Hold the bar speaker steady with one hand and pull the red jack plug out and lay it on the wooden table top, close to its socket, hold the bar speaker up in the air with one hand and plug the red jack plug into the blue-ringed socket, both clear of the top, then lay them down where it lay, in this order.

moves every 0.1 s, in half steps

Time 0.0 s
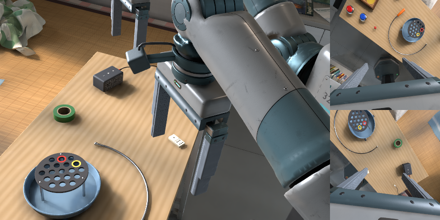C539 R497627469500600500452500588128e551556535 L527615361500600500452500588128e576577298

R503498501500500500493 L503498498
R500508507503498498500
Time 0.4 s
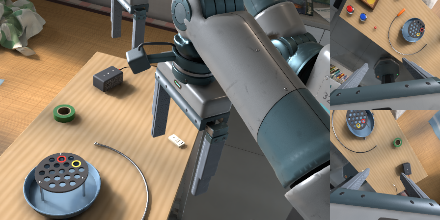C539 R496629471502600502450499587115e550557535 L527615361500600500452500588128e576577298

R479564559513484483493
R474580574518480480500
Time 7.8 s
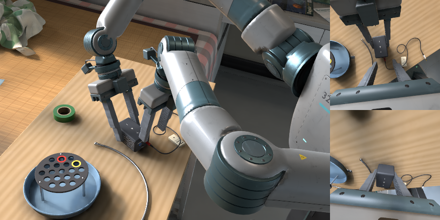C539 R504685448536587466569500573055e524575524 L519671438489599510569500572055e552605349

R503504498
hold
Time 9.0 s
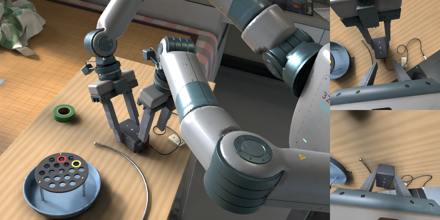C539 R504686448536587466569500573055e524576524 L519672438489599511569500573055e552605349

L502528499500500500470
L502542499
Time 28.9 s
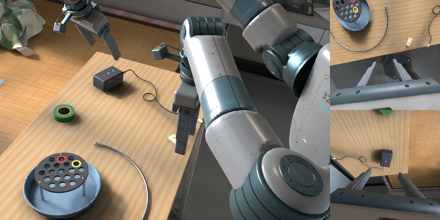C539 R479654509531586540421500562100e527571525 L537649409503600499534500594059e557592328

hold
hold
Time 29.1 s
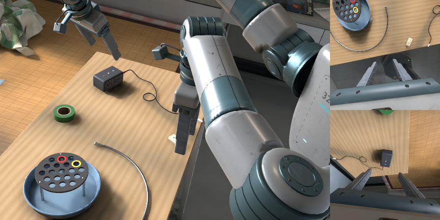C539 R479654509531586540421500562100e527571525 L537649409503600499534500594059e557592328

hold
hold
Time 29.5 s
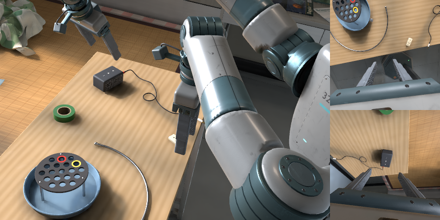C539 R479654509531586540421500562100e527571525 L537649409503600499534500594059e557592328

hold
hold
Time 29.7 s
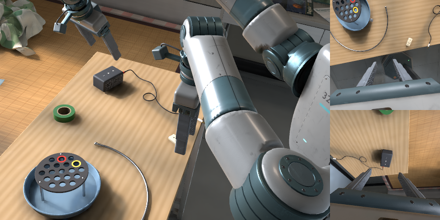C539 R479654509531586540421500562100e527571525 L537649409503600499534500594059e557592328

hold
hold
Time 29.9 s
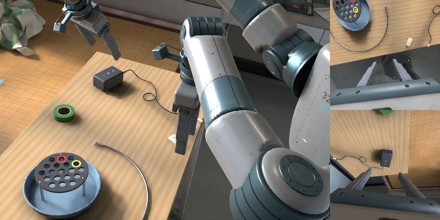C539 R479654509531586540421500562100e527571525 L537649409503600499534500594059e557592328

hold
hold
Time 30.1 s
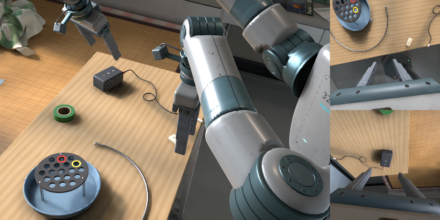C539 R479654509531586540421500562100e527571525 L537649409503600499534500594059e557592328

hold
hold
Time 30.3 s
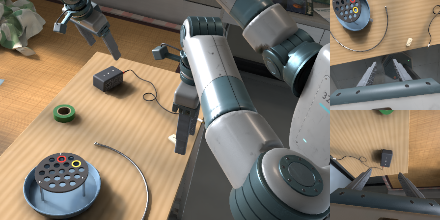C539 R479654509531586540421500562100e527571525 L537649409503600499534500594059e557592328

hold
hold
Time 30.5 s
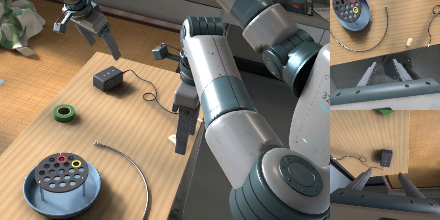C539 R479654509531586540421500562100e527571525 L537649409503600499534500594059e557592328

hold
hold
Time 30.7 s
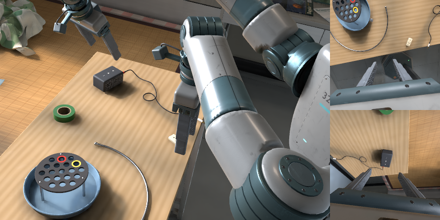C539 R479654509531586540421500562100e527571525 L537649409503600499534500594059e557592328

done
